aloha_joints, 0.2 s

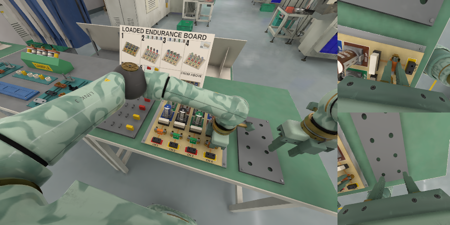R joints 81 62 -76 119 120 -114 94, 418 -284 103, 0 0 -100, 0 -100 0, 49. L joints 91 -2 -102 84 112 -93 25, 419 -79 26, 1 0 -100, -100 0 -1, 13. Torso joints 323. Base. Head 17 50. Camera 146 23 495, 62 19 -76, 29 -96 0
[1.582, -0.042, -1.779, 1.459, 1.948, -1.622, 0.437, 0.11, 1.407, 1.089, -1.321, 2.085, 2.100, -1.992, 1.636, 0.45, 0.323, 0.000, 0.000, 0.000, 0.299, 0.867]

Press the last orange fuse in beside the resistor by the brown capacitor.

[1.582, -0.043, -1.778, 1.456, 1.949, -1.623, 0.435, 0.25, 1.406, 1.089, -1.321, 2.084, 2.099, -1.991, 1.635, 0.45, 0.323, 0.000, 0.000, 0.000, 0.298, 0.867]
